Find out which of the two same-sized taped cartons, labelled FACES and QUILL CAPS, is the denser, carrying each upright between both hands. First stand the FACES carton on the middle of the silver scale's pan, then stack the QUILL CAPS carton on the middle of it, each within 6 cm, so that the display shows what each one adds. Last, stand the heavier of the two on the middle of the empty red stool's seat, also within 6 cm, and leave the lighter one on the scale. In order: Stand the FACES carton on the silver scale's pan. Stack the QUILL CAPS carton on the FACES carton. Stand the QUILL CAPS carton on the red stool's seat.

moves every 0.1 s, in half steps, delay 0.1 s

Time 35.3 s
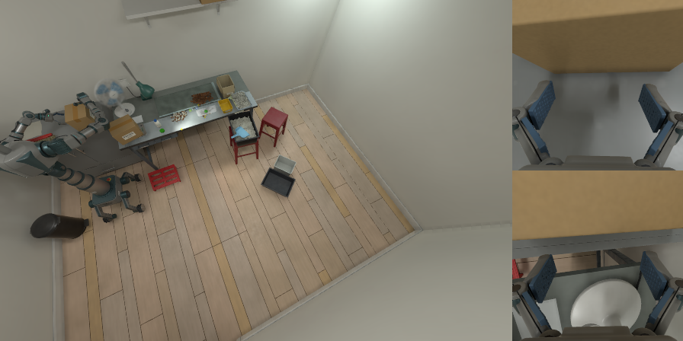C566 R110856564466593510459475588096e179820498 L051857537557570542541520411096e000837440

R476496488 L534496512
R467496484 L546496519
R469496483 L544496518
R476496486 L532496512
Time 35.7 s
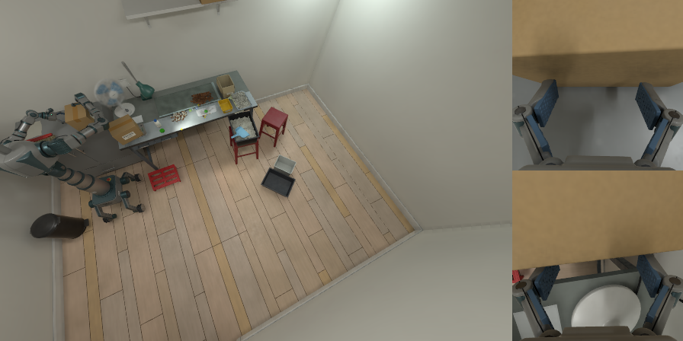C566 R104856561466593510459475588090e177821498 L059857541557571542541519411090e000836445

R480498489 L522496507
R478496487 L522494505
R476496486 L524494504
hold
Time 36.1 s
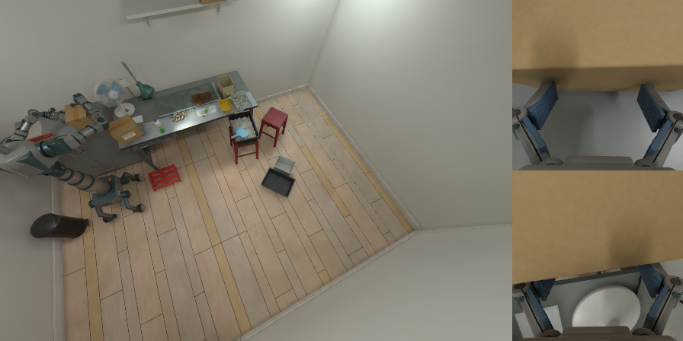C566 R104856561467594511460475588091e176821498 L060857541556572541541519411095e000836446

R474496486499498504500 L524492504503500497492
R474492486 L524486504
R473482484 L526478506
R473460484 L526456506
